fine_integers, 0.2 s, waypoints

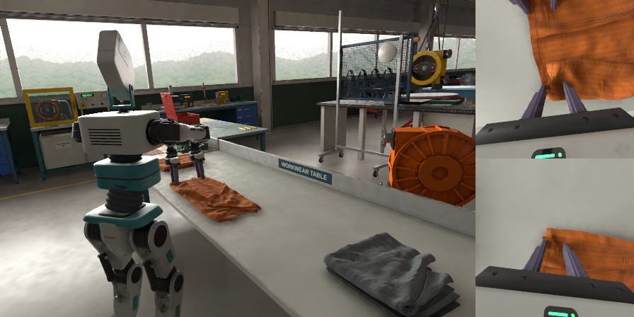R 609 -82 820, 9 -7 -99, -61 -79 0, 44. L 465 24 822, 0 0 -100, -61 -79 0, 44. Base. Camera -1059 -956 1417, 91 33 -25, 33 -94 -5
60937,-8206,81989,29319,-10026,1711,4352,46535,2390,82185,29739,-10121,13,4437,0,0,0

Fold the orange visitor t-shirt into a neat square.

60933,-8209,81816,29322,-10030,1719,4354,46534,2390,81785,29744,-10114,27,4439,-2,-4,-2
